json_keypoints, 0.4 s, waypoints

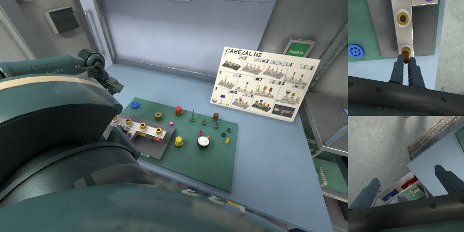R 358 -214 330, 0 0 -100, 0 100 0, 110. L 198 569 141, -1 1 -100, -99 -14 1, 11. Base. Head 47 46. Camera 84 59 562, 47 51 -72, 73 -68 0
{"right": {"points": [357.6, -213.8, 450.3, 357.6, -278.7, 330.2, 357.6, -148.7, 330.3]}, "left": {"points": [199.6, 568.6, 260.6, 183.2, 567.3, 140.7, 213.4, 571.6, 140.5]}, "base": [0.0, 0.0, 0.000], "head": [0.823, 0.799]}

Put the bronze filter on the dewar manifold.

{"right": {"points": [357.6, -213.8, 450.1, 357.6, -278.7, 330.1, 357.6, -148.7, 330.2]}, "left": {"points": [200.0, 569.5, 239.4, 185.6, 568.5, 119.6, 211.9, 572.2, 119.3]}, "base": [0.1, 0.0, 0.000]}
